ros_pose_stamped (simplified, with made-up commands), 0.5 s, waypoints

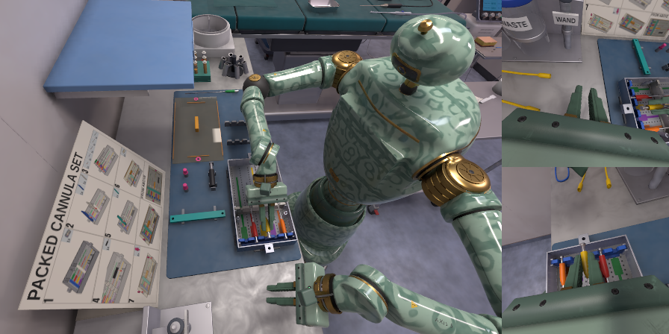R 510 129 75, 15 70 -70, 98 -21 0, 11. L 577 299 124, 63 -30 -71, -44 -90 -1, 14. Base. Camera 698 327 727, -27 -51 -82, -93 36 9
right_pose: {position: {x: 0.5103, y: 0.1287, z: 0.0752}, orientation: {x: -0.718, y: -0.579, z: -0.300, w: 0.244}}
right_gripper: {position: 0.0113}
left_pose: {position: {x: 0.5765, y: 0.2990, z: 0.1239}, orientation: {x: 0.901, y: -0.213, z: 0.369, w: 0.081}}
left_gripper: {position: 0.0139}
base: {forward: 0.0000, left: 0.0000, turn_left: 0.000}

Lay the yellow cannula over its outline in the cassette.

right_pose: {position: {x: 0.5121, y: 0.1248, z: 0.0450}, orientation: {x: -0.716, y: -0.580, z: -0.303, w: 0.242}}
right_gripper: {position: 0.0000}
left_pose: {position: {x: 0.5765, y: 0.2989, z: 0.1241}, orientation: {x: 0.901, y: -0.213, z: 0.369, w: 0.081}}
